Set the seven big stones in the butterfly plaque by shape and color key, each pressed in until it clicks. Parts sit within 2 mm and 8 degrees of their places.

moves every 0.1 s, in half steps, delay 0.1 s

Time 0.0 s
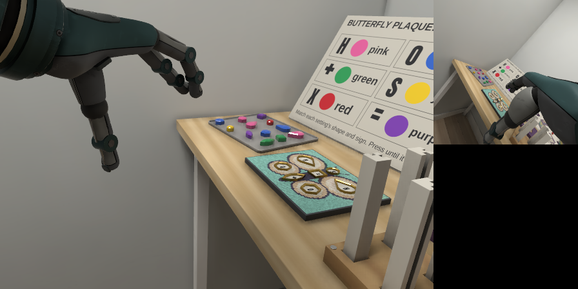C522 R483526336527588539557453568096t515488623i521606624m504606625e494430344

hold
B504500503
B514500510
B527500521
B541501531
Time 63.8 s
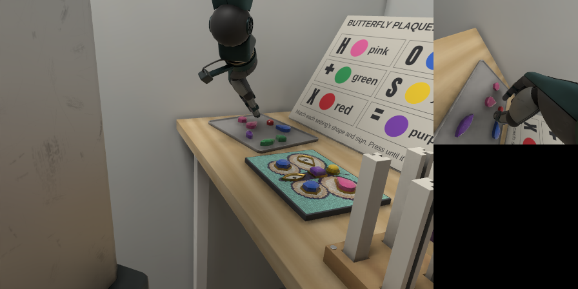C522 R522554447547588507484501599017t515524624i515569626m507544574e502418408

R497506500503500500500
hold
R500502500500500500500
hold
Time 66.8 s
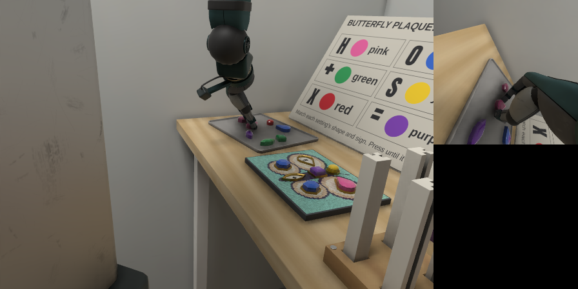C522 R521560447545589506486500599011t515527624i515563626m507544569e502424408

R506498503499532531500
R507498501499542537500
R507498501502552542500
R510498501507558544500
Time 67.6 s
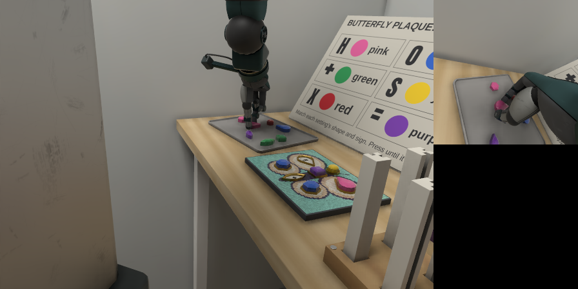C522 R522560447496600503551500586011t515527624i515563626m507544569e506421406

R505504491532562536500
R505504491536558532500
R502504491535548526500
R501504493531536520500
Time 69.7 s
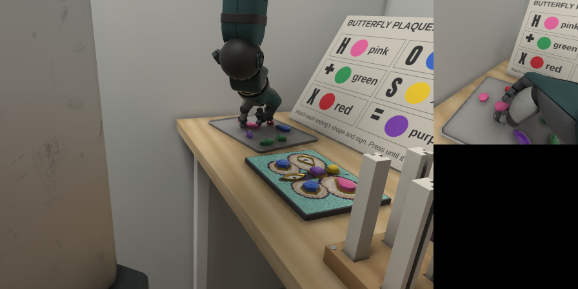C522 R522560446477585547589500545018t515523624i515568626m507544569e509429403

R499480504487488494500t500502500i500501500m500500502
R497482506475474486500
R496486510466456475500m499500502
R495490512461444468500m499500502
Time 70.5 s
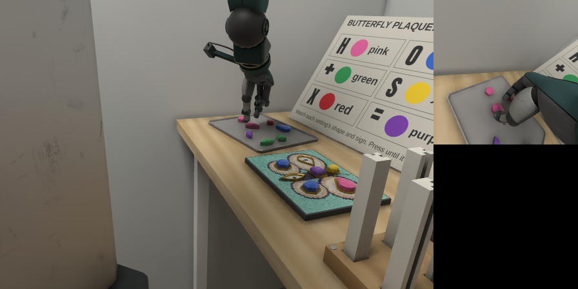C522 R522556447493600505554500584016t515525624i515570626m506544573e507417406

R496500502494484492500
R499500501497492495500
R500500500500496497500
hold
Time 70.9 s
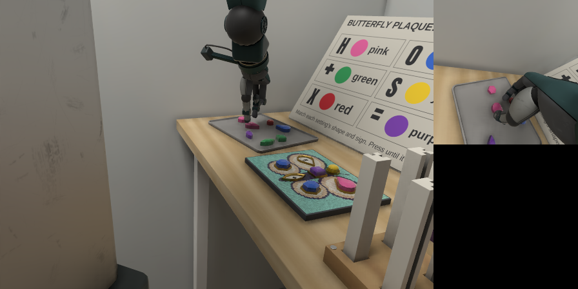C522 R522556447498600501547500588016t515525624i515570626m506544574e506417407

hold
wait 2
R500508500
R500514500
R499520499
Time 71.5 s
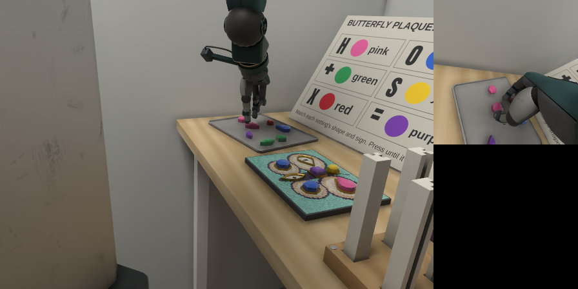C522 R522558447498600501547500588016t515525624i515570626m506544574e506418406

R500518500
R500514500
R500508500
hold
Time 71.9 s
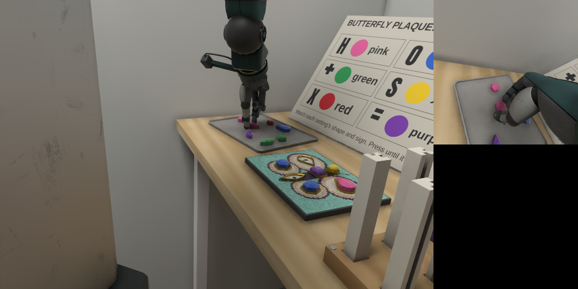C522 R522560447498600501547500588016t515525624i515570626m506544574e506421406

R500502500
Ri500499499
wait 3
Rt500504499i500496499m500500499
Rt500507499i500494499m500500497
hold
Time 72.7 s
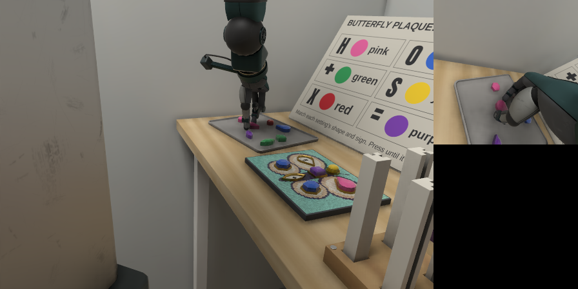C522 R522561447498600501547500588013t515527624i515566624m506544573e506422406

Rt500505499i500496499m500500497
Rt500505499i501495499m500500497
Rt500503500i501497500m500500497
Rt500501500i500499500m500500497
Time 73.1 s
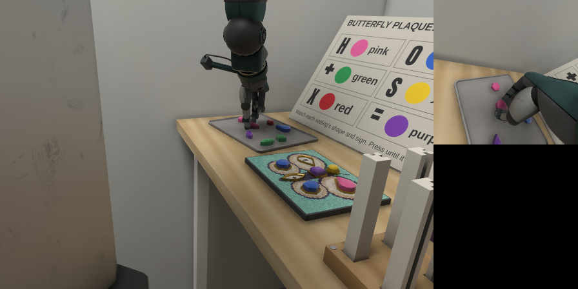C522 R522561447498600502547500588010t515529624i515565624m506544569e506421406

hold
Rt500502500i500498500
R500498500
R500488500m500500501
R501474496t500503499i500497499
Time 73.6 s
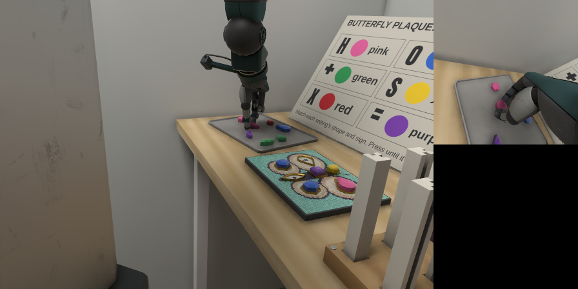C522 R522560447498600502547500588011t515529624i515565625m506544567e506421406

R509464481500506500500t500504499i500496499
R518462459500512503500
R529470432503522505500
R537478407505530507500
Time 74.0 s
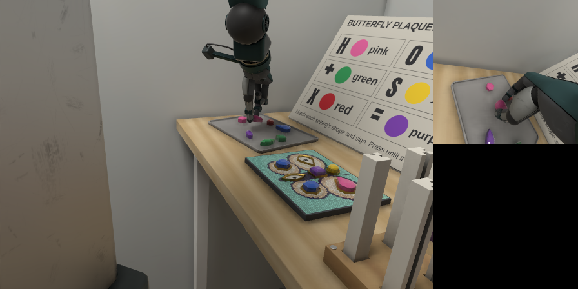C522 R523554443497600502551500586010t515529624i515565625m506544568e508414406

R545488390506536508500t501504499i501495499
R549494380506540508500t501505499m500500499
R551500377506544508500t501506499i501494499m500501498
R551502377507546507500t501507499i501493499
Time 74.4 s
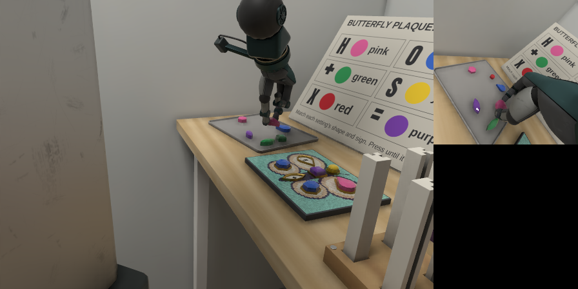C522 R532551419492599508573500569010t515529624i515565625m507544567e523411396

R546504388506542505500m500500497
R539504406506536503500t501508498i501492498m500500497
R529506432504526501500
R520506454501518501500
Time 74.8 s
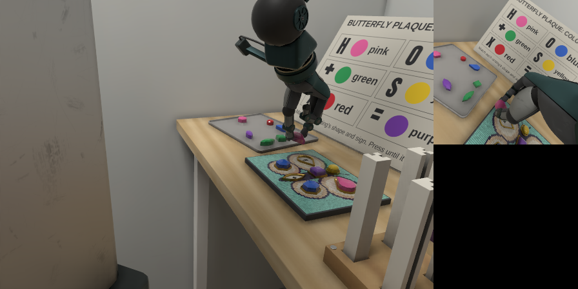C522 R541551399492598516589500546009t516530624i516564625m507544564e534414385

R513506474500510500500t500506498i500494498
R506506487500504500500t500504499i500496499m500500501
R503506494m500500503
hold
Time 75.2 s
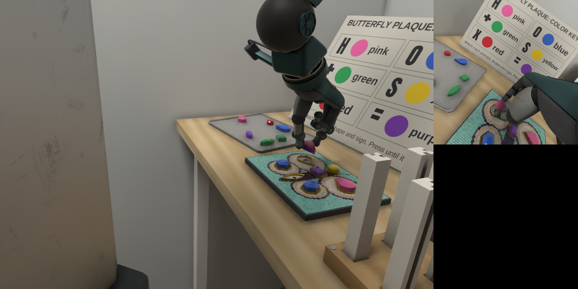C522 R543553395493598517592500540010t515529624i515565625m507544564e536415382

Rt500504499i501496499m500500503
R500500500
hold
hold
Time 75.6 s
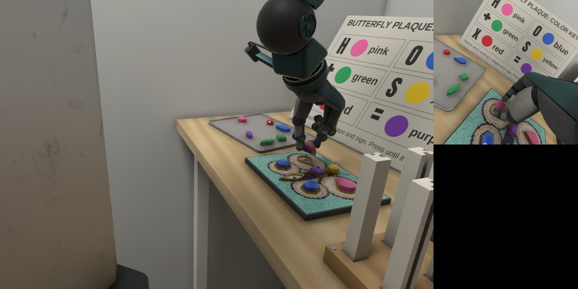C522 R543553394493598517592500540010t515529624i515565625m507544567e536416382

R500510500
R500518500
R499520499
R500516500
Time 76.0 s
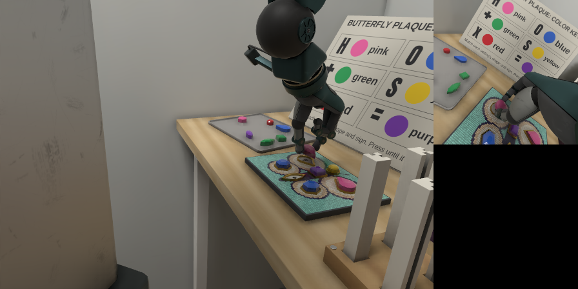C522 R543555394493598517592500540010t515529624i516565625m507544567e536418382

R500512500
R500506500
R500504500
hold
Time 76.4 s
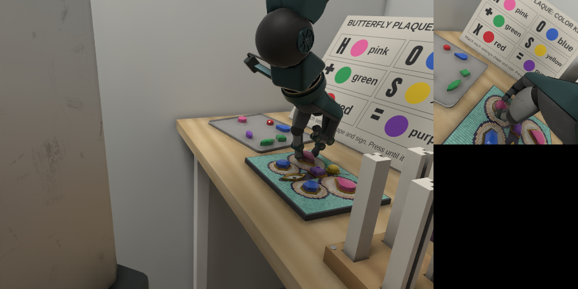C522 R542558394493598517592500540010t515529624i516565625m507544567e536420382

hold
hold
Rt500502500i500498500
Rt500499500i500500501
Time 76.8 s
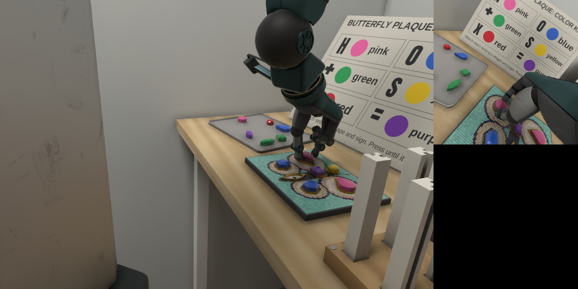C522 R542558394493598517592500540010t515529624i516565625m507544567e536420382

Rt500498500i500502500
Rt500497500i500503500
Ri500502499
Rt500498500m500500502
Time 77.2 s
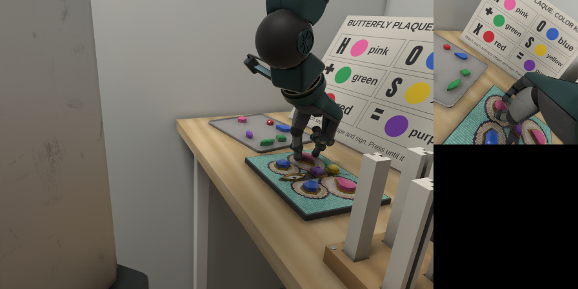C522 R543558394493598517592500540014t515527624i516567626m507544567e536420382

Ri500501500
Rm500501503
R500496500t500499500m500500502
R500488500m500500502
R494478497499502504500m500500502
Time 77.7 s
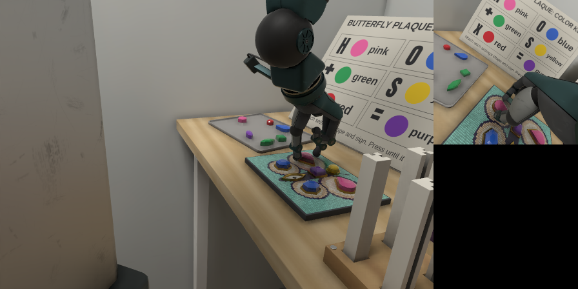C522 R542557394493598517592500540016t515525624i516569625m507544570e536420382

R487474494495504512500m500500502
R481478491492506517500m499500502
R483488492492506517500
R486496495495504512500m500500502
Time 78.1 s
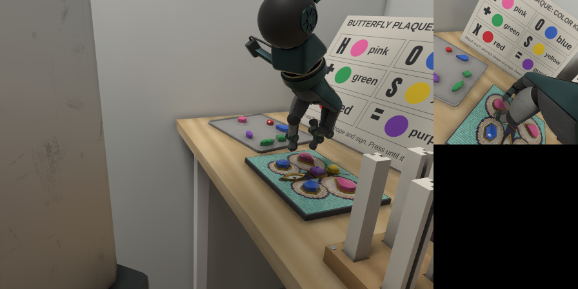C522 R539553393483598514592511537016t515525624i516569625m506544573e536412382

R491500498497502506500
Rm500499501
R500500500
R500500500499500501500
hold
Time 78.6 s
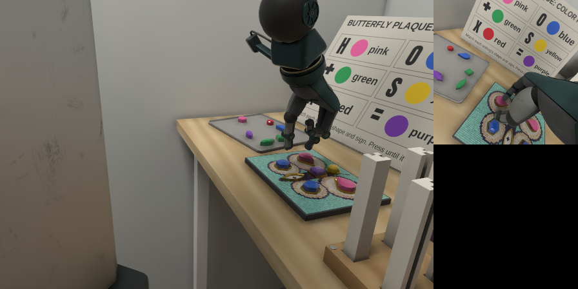C522 R538553392481597513592513536016t515525624i516569625m506543574e536412383

hold
hold
R500508500
R500516500
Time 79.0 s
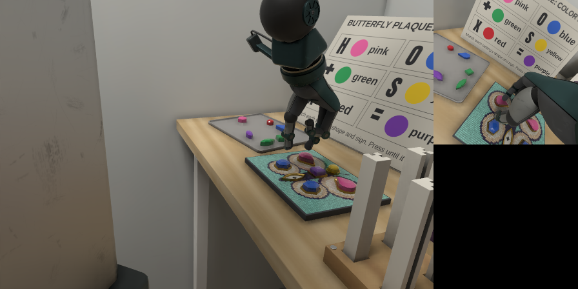C522 R538553392480597512592514536016t515525624i516568625m506543574e536412383

R499520499
R499518499
R499520499
R496522499i499503501
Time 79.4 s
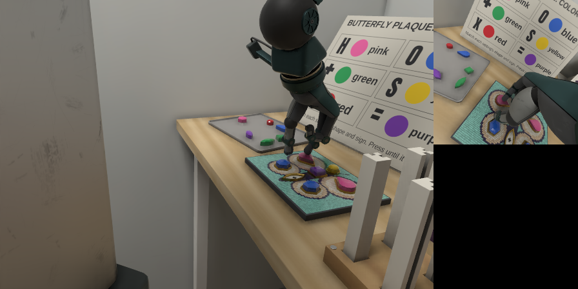C522 R538555392481597513593513536015t515525624i516566625m506543574e536414383

R493522499
R491524498i498507502
Ri498508502
R489520498i498510503
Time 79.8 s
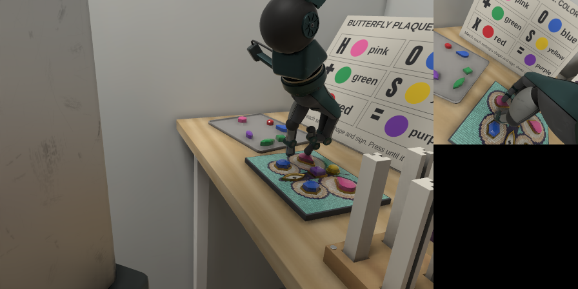C522 R539556393483598513593512536013t515525624i516562623m506543574e536415382

R489508498i497512503
R489494501496498504500i497513503
R489480509494486500500i497512503
R490468523490472493500i498510502
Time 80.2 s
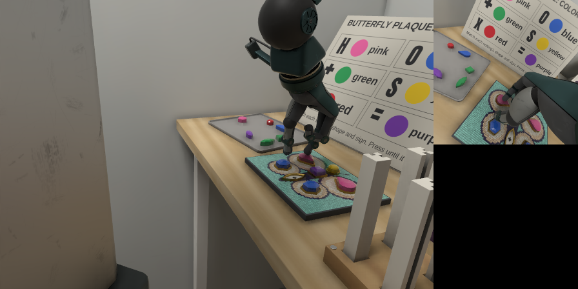C522 R537554393482598511591513539018t515525624i514574627m506543574e536413383

R488468535487458488500i500498500
R483476543485448484500i501493498
R481486548485444481500
R480492549486444480500i501496499
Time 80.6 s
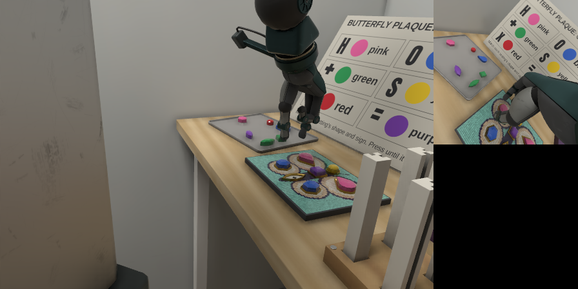C522 R535549400492600496574509567017t515525624i514570625m506543574e530407389

R477498549487444478500
R476500551490444475500
R474504550493446472500
R474508550496448472500
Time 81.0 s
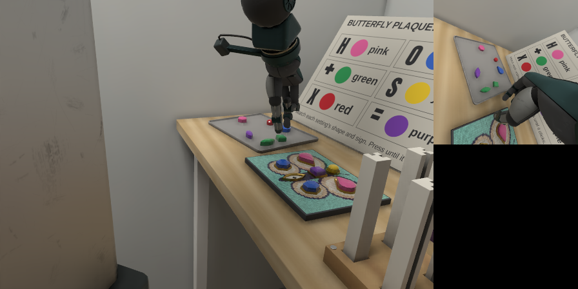C522 R532549410513599489544505590016t515525624i515569625m506543574e522407396

R476514545497454473500
R477520541500462476500
R483524531502474483500
R490526518501484490500
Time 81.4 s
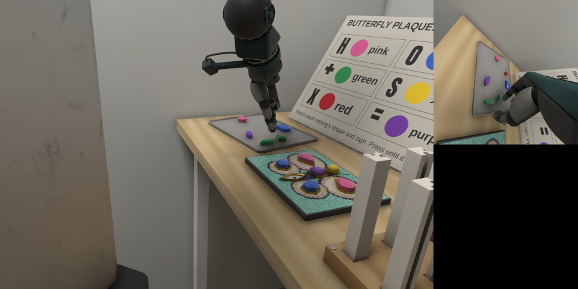C522 R528552418532595494518501598016t515525624i515569625m506543574e516413401

R495522509
R497514503501498499500
hold
R499502501
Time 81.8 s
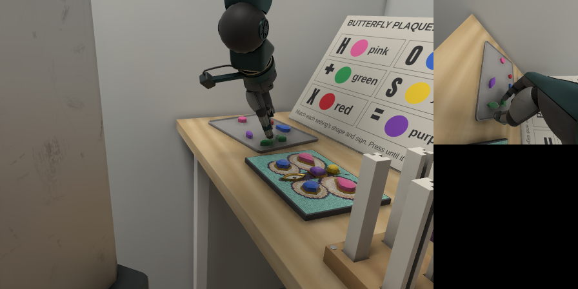C522 R528555419534594495515500599016t515525624i515569625m506543574e515417402

hold
hold
hold
R497510500500494494500t500501500i500498500
R497520500498488490500t501505499i501494499m500500498
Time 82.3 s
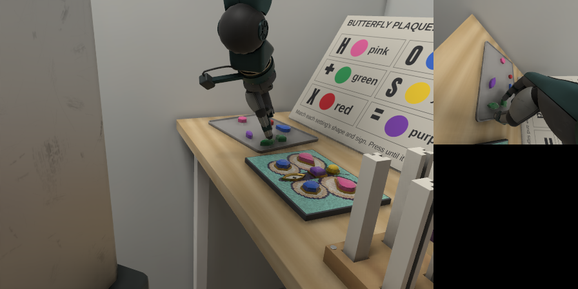C522 R528556419534594495515500599016t515525624i515569625m506543574e515418402

R497524500500490492500t500501500i500498500m500501500
R499518501t500505499i500496499m500500499
R500512500t500500501i499500500m500500501
R500506500t500504499i500496499m500500499
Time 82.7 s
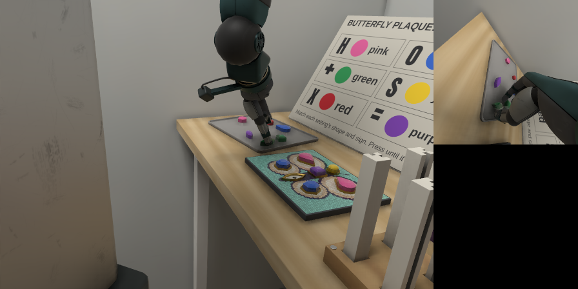C522 R527560419539592497509500600012t515527624i516565625m506544573e514422402

R500504500t500499500i500500501m500500501
Rt500504499i500496499m500500499
Rt500501500i500501500m500500501
Rt500499501i500502501m500500501
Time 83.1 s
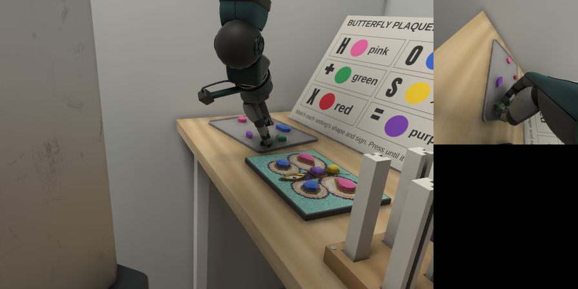C522 R527561419539592497509500600007t515530623i515562625m506543573e514423401

Ri500503501
hold
Rt500505500i500494500
Rt500506500i500495500
Rt500506500i500494500
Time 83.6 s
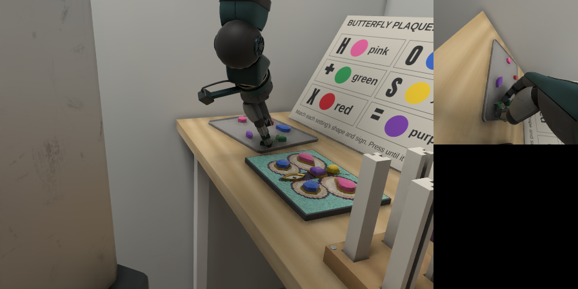C522 R527560419539592497509500600006t515531624i516562626m506543574e514423401

Rt500501500
Rt500503498i501494498m500500499
Ri501495498m500500497
Rt500506499i501494499
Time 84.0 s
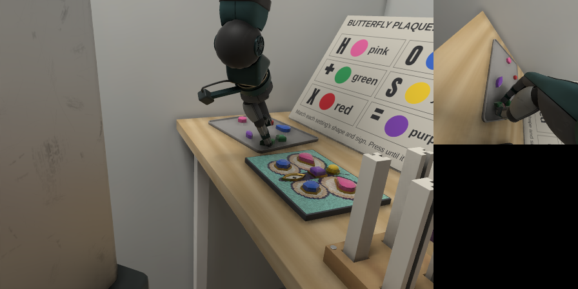C522 R527560419539592497509500600004t515532625i516560626m506543574e514423401

Rm500500497
Rm500500497
hold
hold
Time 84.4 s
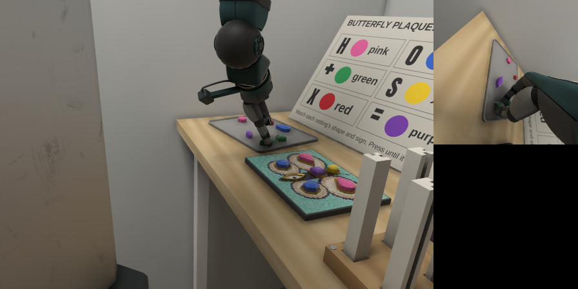C522 R527560419539592497509500600003t515533625i516559626m506543569e514423401

R501500493
R502500486500502500500
hold
R500502494
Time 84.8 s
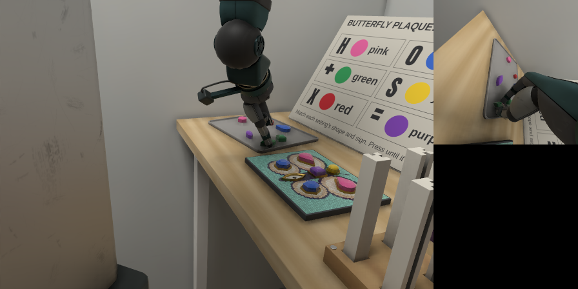C522 R528560418539592496510500599003t515533625i516559626m506543569e515423401

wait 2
Rt501504499i501496499
Rt500501500i500499500
Rt500499500i500501500
Rt500497500i500503500
Rt500495500i499505500
Rt500492500i499509499m500500502
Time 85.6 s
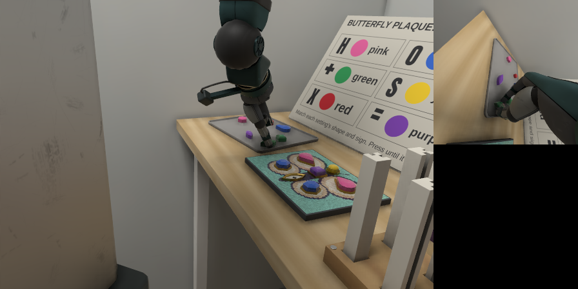C522 R528560417539592496510500599006t515531625i516561626m506543569e515423401

Rt500494500i499508499m500499503
Rt500495500i500503499m500499503
R501498499t500496500i500499500m500500502
R501490499i500498500m500501502
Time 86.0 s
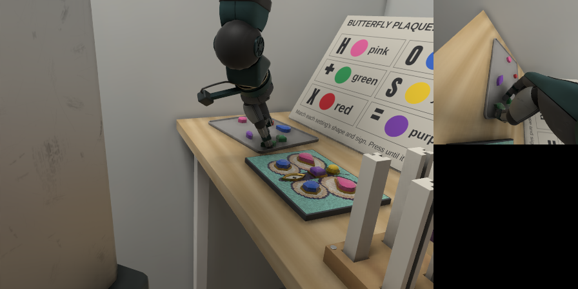C522 R528561418539592496510500599013t515527624i515569625m506542572e515423401

R500482500500502503500
R503480503502514513500t501500500m500501502
R506484503504530525500t500502500
R508490500511550539500
